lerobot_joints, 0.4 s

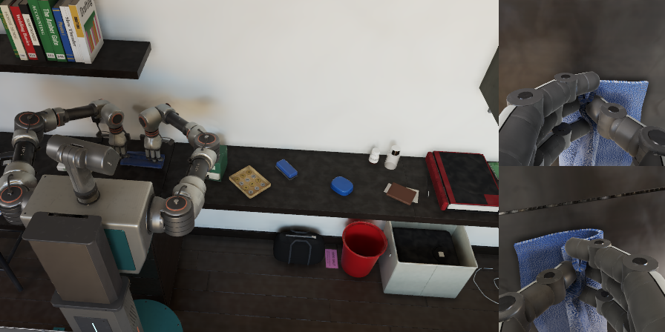R joints 83 11 -89 60 -96 86 53, 628 -29 52, 0 0 -100, -100 6 0, 2, tips 0 -13 145, 23 -4 144, 0 7 148, -23 0 145. L joints 93 22 -109 67 -80 75 40, 636 130 51, 0 0 -100, 100 -6 0, 1, tips 0 12 144, 23 5 144, 0 -7 148, -23 2 145. Torso joints 592. Base. Camera -795 -532 1476, 70 4 -71, 7 -100 2
{"right_j1.pos": 82.7, "right_j2.pos": 10.8, "right_j3.pos": -88.8, "right_j4.pos": 59.8, "right_j5.pos": -95.9, "right_j6.pos": 86.3, "right_j7.pos": 52.6, "right_grip.pos": 2, "right_thumb_x.pos": 0.0, "right_thumb_y.pos": -12.8, "right_thumb_z.pos": 144.7, "right_index_x.pos": 23.0, "right_index_y.pos": -3.7, "right_index_z.pos": 143.8, "right_middle_x.pos": 0.0, "right_middle_y.pos": 7.2, "right_middle_z.pos": 148.1, "right_ring_x.pos": -23.0, "right_ring_y.pos": 0.1, "right_ring_z.pos": 144.7, "left_j1.pos": 93.3, "left_j2.pos": 22.1, "left_j3.pos": -109.5, "left_j4.pos": 67.0, "left_j5.pos": -79.6, "left_j6.pos": 74.5, "left_j7.pos": 39.5, "left_grip.pos": 1, "left_thumb_x.pos": 0.0, "left_thumb_y.pos": 11.8, "left_thumb_z.pos": 144.1, "left_index_x.pos": 23.0, "left_index_y.pos": 4.5, "left_index_z.pos": 143.9, "left_middle_x.pos": 0.0, "left_middle_y.pos": -7.2, "left_middle_z.pos": 148.0, "left_ring_x.pos": -23.0, "left_ring_y.pos": 2.4, "left_ring_z.pos": 144.6, "t1.pos": 591.6, "forward.pos": 0.0, "left.pos": 0.0, "turn_left.pos": 0.0}

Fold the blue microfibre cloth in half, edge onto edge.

{"right_j1.pos": 81.3, "right_j2.pos": 8.8, "right_j3.pos": -89.3, "right_j4.pos": 54.5, "right_j5.pos": -96.6, "right_j6.pos": 84.6, "right_j7.pos": 49.5, "right_grip.pos": 0, "right_thumb_x.pos": 0.0, "right_thumb_y.pos": -0.9, "right_thumb_z.pos": 139.6, "right_index_x.pos": 23.0, "right_index_y.pos": -4.0, "right_index_z.pos": 143.6, "right_middle_x.pos": 0.0, "right_middle_y.pos": -4.8, "right_middle_z.pos": 144.0, "right_ring_x.pos": -23.0, "right_ring_y.pos": -1.8, "right_ring_z.pos": 143.7, "left_j1.pos": 91.1, "left_j2.pos": 20.7, "left_j3.pos": -109.6, "left_j4.pos": 62.8, "left_j5.pos": -79.9, "left_j6.pos": 73.4, "left_j7.pos": 37.0, "left_grip.pos": 0, "left_thumb_x.pos": 0.0, "left_thumb_y.pos": 1.6, "left_thumb_z.pos": 139.9, "left_index_x.pos": 23.0, "left_index_y.pos": 4.0, "left_index_z.pos": 143.7, "left_middle_x.pos": 0.0, "left_middle_y.pos": 3.3, "left_middle_z.pos": 143.7, "left_ring_x.pos": -23.0, "left_ring_y.pos": 4.9, "left_ring_z.pos": 143.4, "t1.pos": 591.7, "forward.pos": 0.0, "left.pos": -0.2, "turn_left.pos": 0.0}
